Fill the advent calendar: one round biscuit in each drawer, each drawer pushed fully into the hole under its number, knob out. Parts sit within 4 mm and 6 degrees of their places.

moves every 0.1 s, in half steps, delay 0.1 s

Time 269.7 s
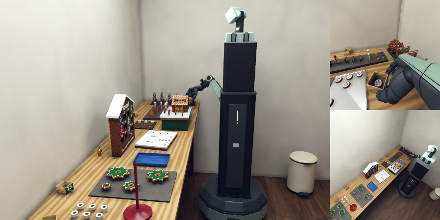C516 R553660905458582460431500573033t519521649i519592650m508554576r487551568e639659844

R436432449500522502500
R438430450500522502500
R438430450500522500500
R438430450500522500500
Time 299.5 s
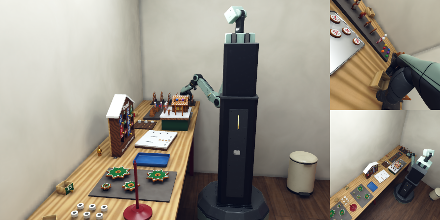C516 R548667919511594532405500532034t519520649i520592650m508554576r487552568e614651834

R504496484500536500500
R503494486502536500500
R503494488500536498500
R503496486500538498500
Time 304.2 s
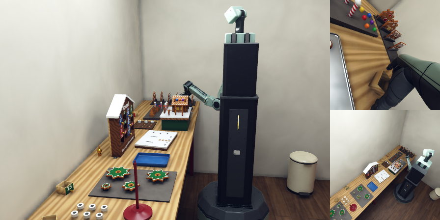C516 R552680909532594511465501594083t520487647i520625648m508552590r487548580e610653823

R497454497500500502500t499508502i499493502
R488466483496500507500t499511502i499490502
R476484465495500513500t500513501i500488501
R462498445493502521500t500512500i500489500
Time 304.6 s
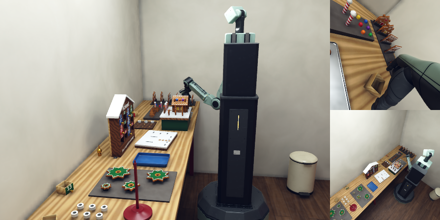C516 R551671908529595510465501594073t519493649i519619650m508553590r487548580e608652825

R450508428489502528500t500510500i500490500
R445510421488502532500t500509499i500490499
R443508420488502532500t500509495i500490493
R441506420488502532500t501511488i501490488
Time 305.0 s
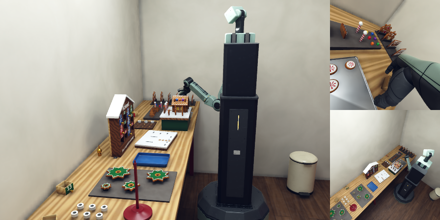C516 R539672892509600503466500594052t519507649i519605650m508553590r487548580e610654819

R441504420488500534500t502511483i502491484
R448504426488500530500t501505489i502491487
R458506438490502524500t501504491i501496492
R471516460494500517500t501505496i500501501
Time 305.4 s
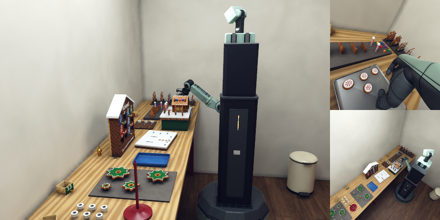C516 R526673875486599495466500594032t521521633i521590633m508553590r487548580e615657812

R484528480498500510500t501507496i500500502m500500499r500500499
R494530492499500506500t500500499i500498499m499500500r500501500
R500526498t499497502i500500499m500500501r500501500
R502514500t500501500i501497497m500500499r500500499
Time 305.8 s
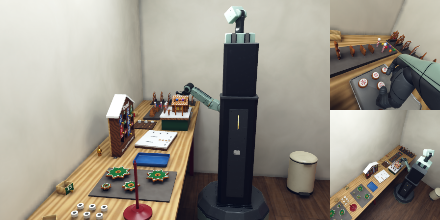C516 R521678868477597492467500594026t522526628i522589632m508553589r487548579e618658809

Rt500499500i500499499m501500500r500499500
Ri500500499
Rt500500499i500500501m500500501r500500501
R500502500t500501500
R500506502
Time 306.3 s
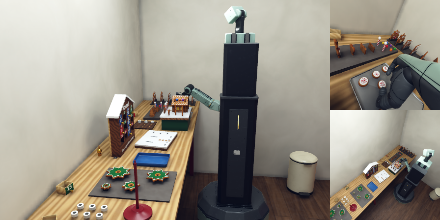C516 R521680868477597492467500594027t522524629i522588630m508552589r487548580e619658809

R500512502
R498520501
R498528501500500498500
R498534501
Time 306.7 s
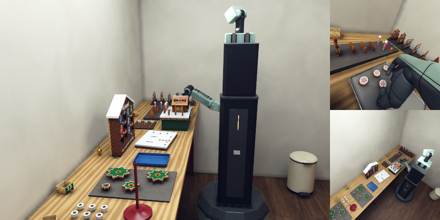C516 R521683869477597492467500594026t522525629i522587631m508553590r487548580e620658808

R498534500
R500524500
R500514500
hold
